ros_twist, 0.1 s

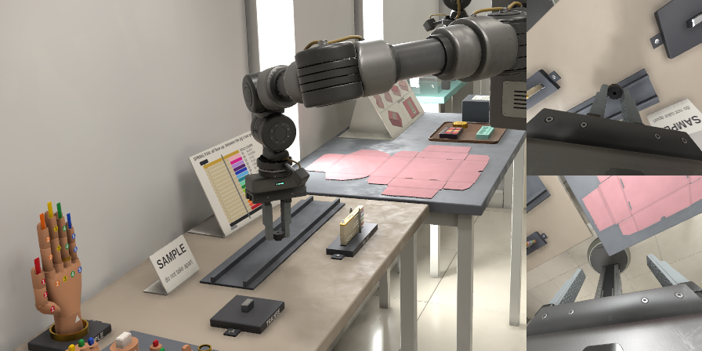R 356 -150 296, 0 0 -100, 0 -100 0, 110. L 428 506 97, 1 1 -100, 52 86 1, 24. Camera -532 1737 665, 60 -75 -28, -79 -61 -6

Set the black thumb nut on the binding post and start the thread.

right_twist: {linear: {x: 0.000, y: 0.000, z: 0.000}, angular: {x: 0.00, y: 0.00, z: 0.00}}
right_gripper: {position: 0.110}
left_twist: {linear: {x: -0.044, y: -0.258, z: -0.006}, angular: {x: -0.02, y: 0.02, z: 0.43}}
left_gripper: {position: 0.000}
